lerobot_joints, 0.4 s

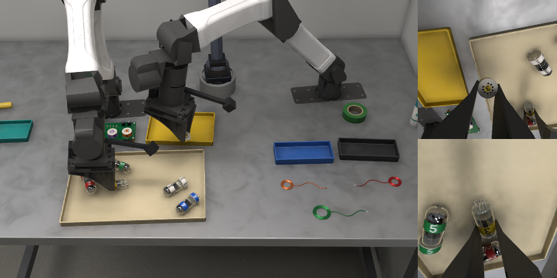R joints 0 -1 129 44 99 86, 340 -281 20, 15 -15 -98, 99 7 14, 21. L joints 66 42 54 76 86 -50, 268 -104 87, 0 -16 -99, 90 -43 7, 24. Camera 1167 -111 955, -71 5 -70, 9 100 -2
{"right_j1.pos": 0.2, "right_j2.pos": -0.9, "right_j3.pos": 128.7, "right_j4.pos": 43.7, "right_j5.pos": 98.6, "right_j6.pos": 86.4, "right_grip.pos": 28, "left_j1.pos": 65.7, "left_j2.pos": 41.9, "left_j3.pos": 54.3, "left_j4.pos": 75.6, "left_j5.pos": 86.4, "left_j6.pos": -50.0, "left_grip.pos": 32}

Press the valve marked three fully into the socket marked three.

{"right_j1.pos": 0.2, "right_j2.pos": -0.9, "right_j3.pos": 128.7, "right_j4.pos": 43.7, "right_j5.pos": 98.6, "right_j6.pos": 86.4, "right_grip.pos": 14, "left_j1.pos": 60.4, "left_j2.pos": 34.2, "left_j3.pos": 61.8, "left_j4.pos": 70.3, "left_j5.pos": 70.6, "left_j6.pos": -22.9, "left_grip.pos": 18}
